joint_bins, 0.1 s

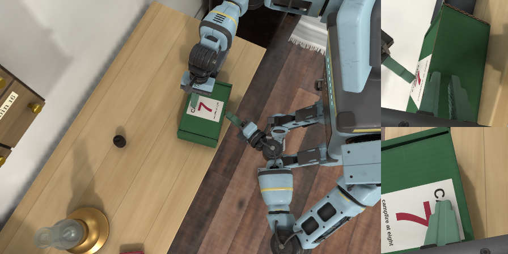R joints 104 23 -88 88 -92 65 -14, 544 -4 110, 10 41 -91, 98 -21 2, 0. L joints 63 45 -89 131 -34 -44 -1, 406 25 73, 71 -67 -21, -24 5 -97, 13. Torso joints 451. Base. Camera 535 393 1104, 2 -29 -96, -100 -6 0

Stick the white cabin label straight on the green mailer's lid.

128 129 127 134 126 128 133 0 128 128 128 128 128 128 128 31 128 128 128 128
